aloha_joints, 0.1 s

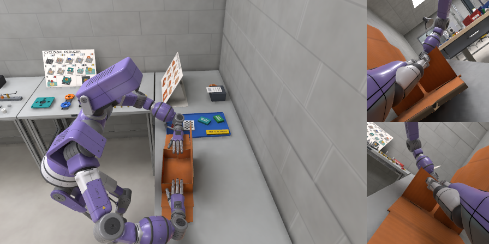R joints 64 53 -64 76 145 -65 -109, 438 -166 -5, 0 57 -82, -1 82 57, 31, tips 56 104 74, 24 147 92, 4 153 102, -16 148 94. L joints 60 54 -57 77 143 -65 -107, 437 170 1, 1 -58 -82, 0 82 -58, 29, tips 56 -103 74, 28 -142 99, 4 -153 102, -18 -142 100. Torso joints 419. Base. Camera 466 -899 1093, 1 78 -62, 100 -1 0
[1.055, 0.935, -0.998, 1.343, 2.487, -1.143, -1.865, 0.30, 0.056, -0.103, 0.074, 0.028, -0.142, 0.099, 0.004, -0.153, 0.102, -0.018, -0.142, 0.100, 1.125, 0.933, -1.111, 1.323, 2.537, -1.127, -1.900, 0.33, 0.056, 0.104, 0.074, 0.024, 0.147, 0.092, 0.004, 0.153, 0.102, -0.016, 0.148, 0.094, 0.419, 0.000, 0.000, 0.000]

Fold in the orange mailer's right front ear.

[1.106, 1.004, -1.022, 1.450, 2.405, -1.102, -1.740, 0.25, 0.056, -0.103, 0.074, 0.036, -0.132, 0.108, 0.004, -0.153, 0.102, -0.024, -0.134, 0.108, 1.116, 0.919, -1.118, 1.318, 2.517, -1.111, -1.903, 0.31, 0.056, 0.104, 0.074, 0.027, 0.144, 0.097, 0.004, 0.153, 0.102, -0.018, 0.144, 0.098, 0.418, 0.000, 0.000, 0.000]
